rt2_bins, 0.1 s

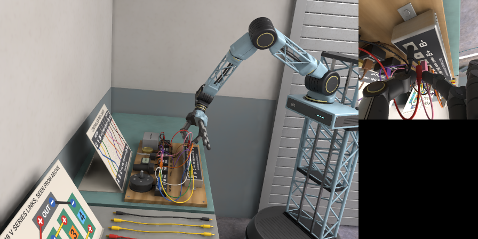R 771 -105 930, 48 48 -73, -65 76 7, 6, tips 0 -14 175, 30 103 173, 0 15 177, -30 98 176. Base. Camera 1511 1387 1612, -39 -86 -32, -92 38 8

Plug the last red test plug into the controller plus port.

0 128 128 126 127 128 127 255 128 128 128 128 128 128 128 128 128 128 128 128 128 128 128
